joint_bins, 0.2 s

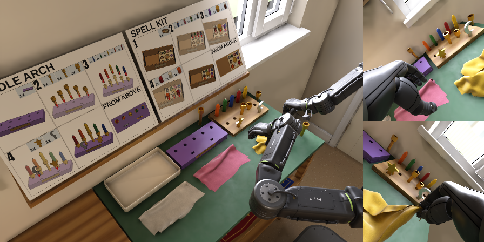R joints 115 32 -126 117 44 -61 105, 547 -96 120, 19 1 -98, 98 0 19, 0, tips 12 38 104, 18 43 106, 3 41 107, -11 38 102, -24 40 92. L joints 89 51 -83 122 57 -80 74, 510 140 163, 1 -6 -100, -100 0 -1, 44, tips 12 -11 105, 18 -68 105, 3 -68 105, -10 -68 102, -24 -70 92. Torso joints 651. Base. Camera 120 905 1091, 53 -45 -72, -65 -76 0

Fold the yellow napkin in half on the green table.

124 132 130 127 128 128 124 0 128 128 128 128 128 128 128 128 128 128 128 128 128 128 128 142 119 110 126 130 128 136 142 128 128 128 128 128 128 128 128 128 128 128 128 128 128 128 126 128 128 128
